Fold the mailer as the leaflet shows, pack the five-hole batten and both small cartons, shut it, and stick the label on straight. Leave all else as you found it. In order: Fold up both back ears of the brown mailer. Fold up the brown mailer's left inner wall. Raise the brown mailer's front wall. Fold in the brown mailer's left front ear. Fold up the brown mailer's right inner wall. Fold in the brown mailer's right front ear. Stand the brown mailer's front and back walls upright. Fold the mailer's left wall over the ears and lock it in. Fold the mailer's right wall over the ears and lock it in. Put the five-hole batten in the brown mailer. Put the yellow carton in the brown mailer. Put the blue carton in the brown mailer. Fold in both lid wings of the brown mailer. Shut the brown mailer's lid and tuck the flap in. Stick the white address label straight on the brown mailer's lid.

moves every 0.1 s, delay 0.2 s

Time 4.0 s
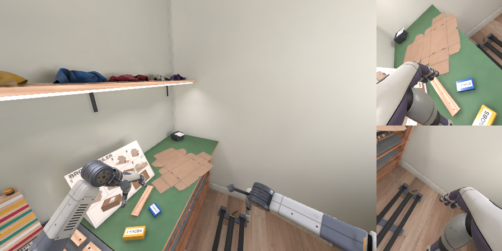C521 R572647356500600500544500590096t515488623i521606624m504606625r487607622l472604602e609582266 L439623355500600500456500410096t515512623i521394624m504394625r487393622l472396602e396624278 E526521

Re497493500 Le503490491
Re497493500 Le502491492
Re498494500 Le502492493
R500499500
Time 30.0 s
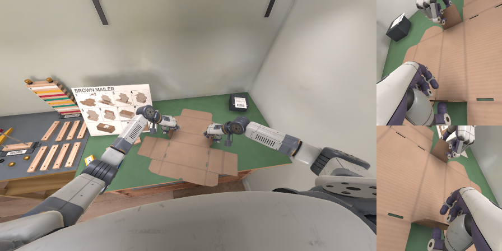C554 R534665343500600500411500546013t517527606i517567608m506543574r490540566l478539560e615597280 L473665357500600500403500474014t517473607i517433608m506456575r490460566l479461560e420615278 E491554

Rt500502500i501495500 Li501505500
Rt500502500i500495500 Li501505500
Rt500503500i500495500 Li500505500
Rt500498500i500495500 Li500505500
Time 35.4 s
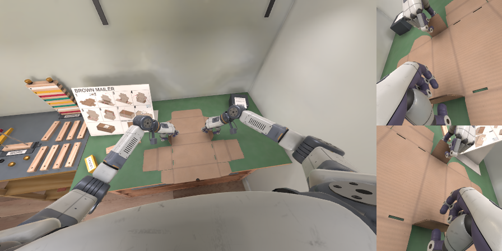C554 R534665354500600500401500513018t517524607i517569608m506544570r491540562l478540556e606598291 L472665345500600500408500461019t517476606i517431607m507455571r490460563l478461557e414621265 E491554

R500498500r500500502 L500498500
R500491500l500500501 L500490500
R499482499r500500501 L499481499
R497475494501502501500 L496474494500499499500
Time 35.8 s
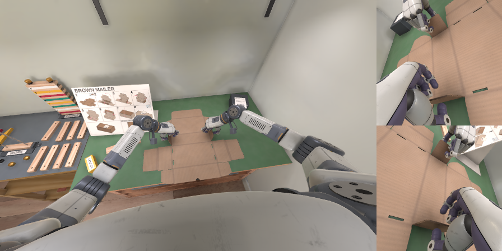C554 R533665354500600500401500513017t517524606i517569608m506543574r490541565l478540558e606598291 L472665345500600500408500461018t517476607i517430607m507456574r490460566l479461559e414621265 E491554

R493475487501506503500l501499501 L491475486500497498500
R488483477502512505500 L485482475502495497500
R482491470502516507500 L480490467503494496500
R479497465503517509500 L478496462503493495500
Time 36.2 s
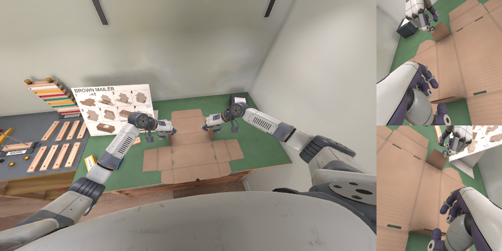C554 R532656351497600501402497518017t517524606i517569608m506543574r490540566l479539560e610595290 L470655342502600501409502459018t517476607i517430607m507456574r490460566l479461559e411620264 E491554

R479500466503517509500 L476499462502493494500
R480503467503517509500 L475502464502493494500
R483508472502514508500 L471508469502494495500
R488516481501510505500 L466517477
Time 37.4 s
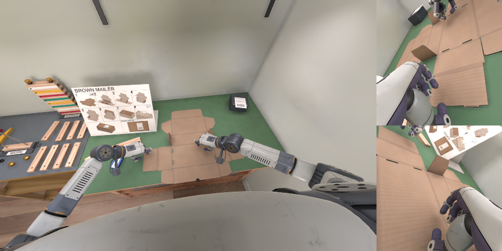C554 R519670332482598510416479550017t517524606i517569608m506543574r490540566l479539560e613605270 L437669318512599507416514447018t517476607i517430607m507456574r490460566l479461559e390616226 E491554

hold
R501502500 L501503500
R501505499 L501507500
R502509499 L501512500
R501512499 L501514500
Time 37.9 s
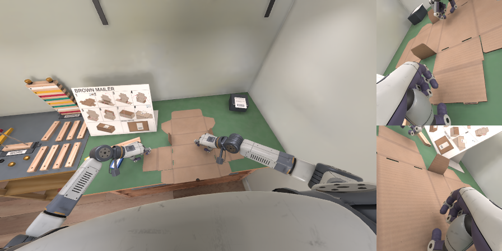C554 R519671332482598511416479550017t517524606i517569608m506543574r490540566l479539560e613605270 L436670318512599507416514447018t517476607i517430607m507456574r490460566l479461559e390616226 E491554

R501512499 L501512500
R500510500 L502509500
L503505500
L504502501
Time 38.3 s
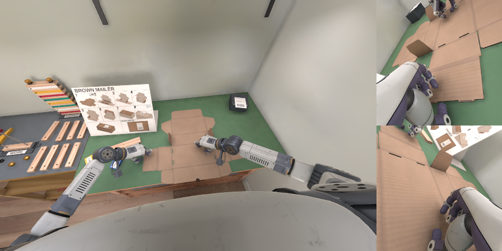C554 R519674332482598511416479550017t517524606i517569608m506543574r490540566l479539560e612606270 L437675318512599507416514447018t517476607i517430607m507456574r490460566l479461559e391617226 E491554

R500507500t501500501 L507502502t501500500
L509502502
L509501502
Rt501499502 L509501501
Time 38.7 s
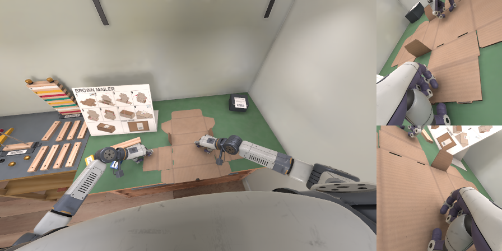C554 R520675332483598510416480550017t517525606i517569608m506543574r490540566l479539560e612606271 L438676319512599507416514447018t516476606i517430607m507456574r490460566l479461559e392618227 E491554

L508499502t502499500
L507497501t503498500
R499507499 L506493501
Rt503499502 L506489501
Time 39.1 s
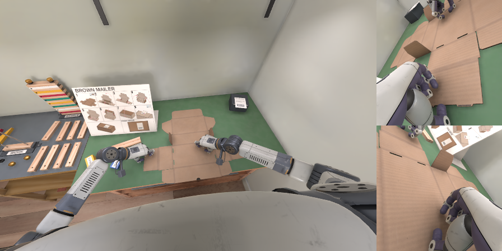C554 R520674332483598511415480550017t515525606i517569608m506543574r490540566l479539560e612606271 L440675319511599507416513447019t515477607i517430607m507456574r490460566l479461559e393619228 E491554

L507486502t504496498
Rt504499502 L510485502t504495498
L512486502t504494497
L514486502t503493497
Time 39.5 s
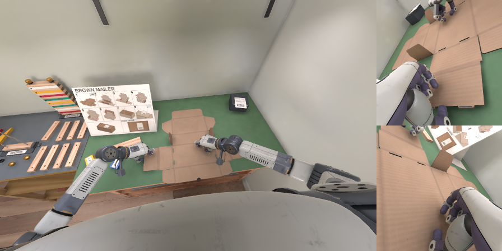C554 R520674332483598511415480549017t515525606i517569608m506543574r490540566l479539560e612606271 L441672319511599507416514447021t516479608i517430607m507456574r490460566l479461559e392618228 E491554

Rt505499502 L515485503
L518484503t503493497
L521484503t503492498
Rt506499502 L524486504
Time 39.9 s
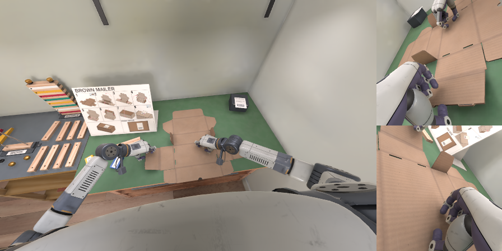C554 R520674332483598511415480549017t515524606i517569608m506543574r490540566l479539560e612606271 L444666320511599508416513447020t517478606i517430607m507456574r490460566l479461559e392618229 E491554

L527490504t502493499
L527494504
L527500504t501496501
L526504504t500499503
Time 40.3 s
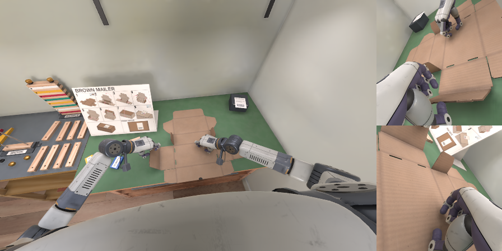C554 R520674333483598511415480549017t516524606i517569608m506543574r490540566l479539560e612606271 L452659321511599508416514447016t518474603i517430607m507456574r490460566l479461559e394619232 E491554

L524509504t499502504e519511505
Rt506499503 L522513504t498505505
L520517504t498507506
R499508498500501501500 L520516503t499505504
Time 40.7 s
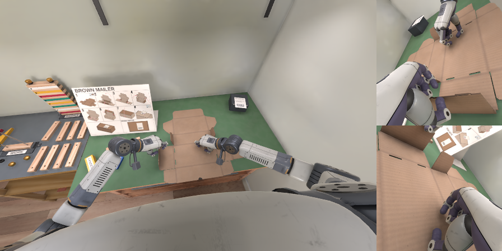C554 R520674333483598511415480549017t517525606i517569608m506543574r490540566l479539560e612606271 L461659322512599507416514447010t519468602i517430607m507456574r490460566l479461559e399623235 E491554

Rt503498503 L519517503t499504503
L517518503
L513517503
Rt502497503 L508517502t500501500
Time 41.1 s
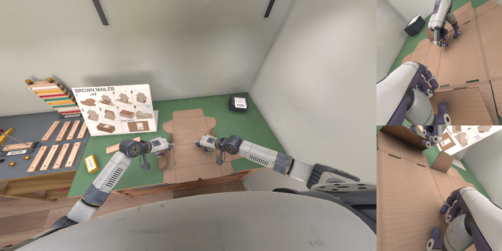C554 R520674333483598511416480550016t519525606i517569608m506543574r490540566l479539560e612606271 L470666323512599507416514447018t517476608i517430607m507456574r490460566l479461559e407626237 E491554

L504515501
Rt501497503 L501513501t500499499
L500508501
L500505501t500500499
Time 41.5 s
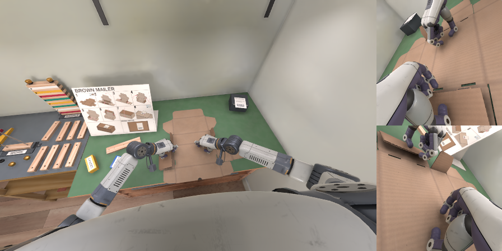C554 R520674333483598511416480550016t519525606i517569608m506543574r490540566l479539560e612606271 L473671323511599507416514447019t517477608i517430607m507456574r490460566l479461559e409627237 E491554

Rt501496503 L500503501
hold
L500502501
hold
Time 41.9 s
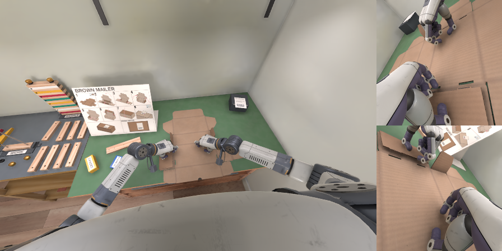C554 R520674333483598511416479550016t518525606i517569608m506543574r490540566l479539560e612607271 L473673323511599507416514447018t517476606i517430607m507456574r490460566l479461559e409628237 E491554

Rt501496503 Lt500500501
hold
Lt500499501
Rt501496503
Rt500496503 L498498500
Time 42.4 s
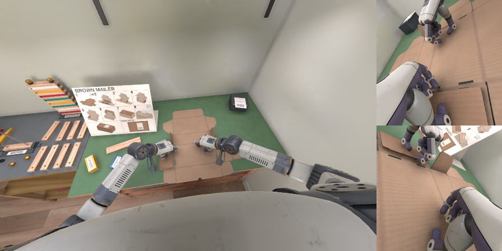C554 R520674333483598511416479550017t518525606i517569608m506543574r490540566l479539560e612607271 L473673323511599507416514447018t517476606i517430607m507456574r490460566l479461559e409628237 E491554

L496492500
L492483498
L488474497t501501500
L485467497
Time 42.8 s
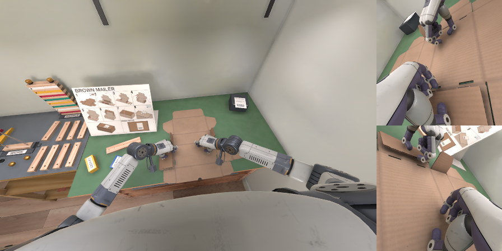C554 R520674332483598511416479550017t517524606i517569608m506543574r490540566l479539560e612607271 L473672323511599507416514447017t517475607i517430607m507456574r490460566l479461559e409627236 E491554

L484463498e484492499
R501507499t500496502 L488465495500499499500e488494496
R501506499 L495471489501498499500
R501503499 L510483479501495498500
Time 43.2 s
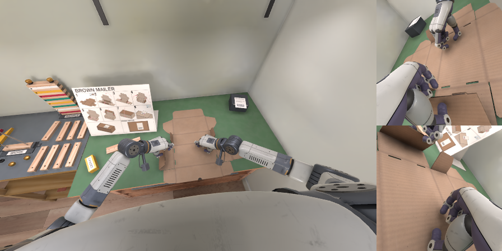C554 R520674332483598511416479550017t517524606i517569608m506543574r490540566l479539560e612607270 L467660321512599508416514447018t517476607i517430607m507456574r490460566l479461559e403625236 E491554

R501499499 L523493471502492497500
R501495499 L534502463502490496500
R501492499 L537505460503490496500
R498491500499499501500t500501500 L538507462504489496500e538507446
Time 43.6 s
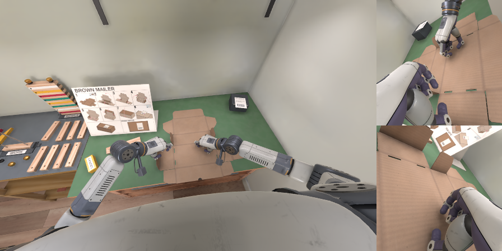C554 R520674332483598511416480550018t517523607i517569608m506543574r490540566l479539560e612606270 L470652314514599510420517442018t517476607i517430607m507456574r490460566l479461559e403625228 E491554

R496493501496497502500t500503499 L537509466504489496500e543504445
R493495503492495504500t500503498e500486525 L534512473504490496500e544500450
R490498506488492505500 L532516479505490496500e542496455
R487500508486491506500t500501499 L531519484505490496500e542493460
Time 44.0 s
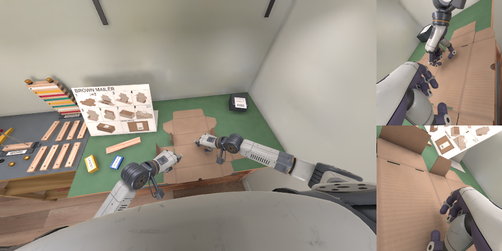C554 R519671332481598509415479549019t517522608i517569608m506543574r490540566l479539560e613605272 L484654300517597517431524432018t517476607i517430607m507456574r490460566l479461559e416628208 E491554

R485501508485490507500 L531520485506490496500e539491465
R485500507485490508500 L530520486506490496500e533490471
R485500507485490508500 L530520486506491496500e534488474
R486500506487491507500 L525516488504492497500e533488478
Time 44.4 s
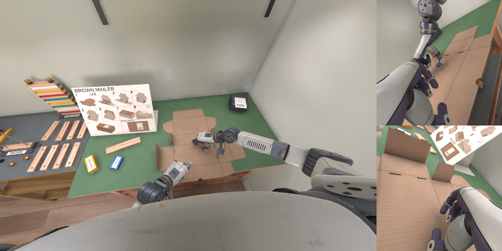C554 R514671333474596489412481543017t517524606i517569608m506543574r490540566l479539560e609601283 L497661292520595526442533425018t517476607i517430607m507456574r490460566l479461559e432625191 E491554

R490500504490493505500 L518512491503494498500e528489483
R494500502494496503500 L510507495502497498500e517494491
Le508497496
L501501500
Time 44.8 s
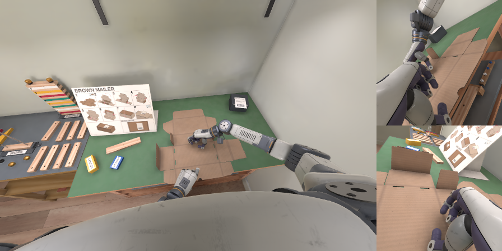C554 R509671335468590469409479535017t517524606i517569608m506543574r490540566l479539560e600606288 L506667288520592534452539422018t517476607i517430607m507456574r490460566l479461559e444621182 E491554

R500500500
hold
R501501500 L500501501
R502501500 L502504501
R504503501 L504508501501499500500
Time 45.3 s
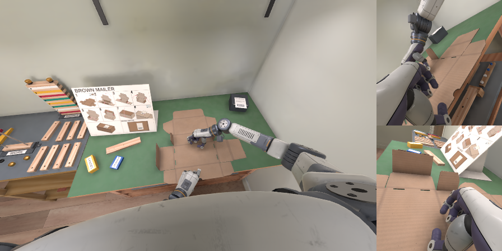C554 R508670335467589467408479534017t517524606i517569608m506543574r490540566l479539560e599606289 L508668287521591535453541422018t517476607i517430607m507456574r490460566l479461559e447620181 E491554

R507505501 L507513502
R507508501 L507516502
R505511501 L505517503501500500500
R502513501 L502514504
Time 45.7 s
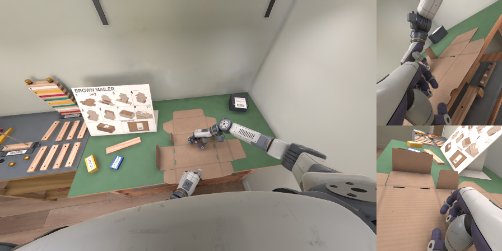C554 R510671335467589467408479534017t517524606i517569608m506543574r490540566l479539560e599607289 L509671288521591536454542422018t517476607i517430607m507456574r490460566l479461559e449620182 E491554

R501511500 L500510507
R501509499 L499504511
R500509498500499500500 L499498512
Rt497500501 L499490511
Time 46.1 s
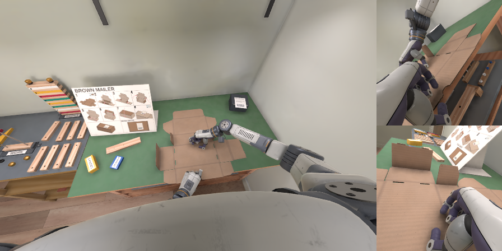C554 R511674336467589467409479535017t519524606i517569608m506543574r490540566l479539560e598608289 L511676290521591537454542422018t517476607i517430607m507456574r490460566l479461559e449622185 E491554

L498482511499500500500t499499499
Rt496500501 L498477511498500501500t498499499
Rt496499502 L498475514497500501500
Rt495499502 L499474520496500502500t498498499
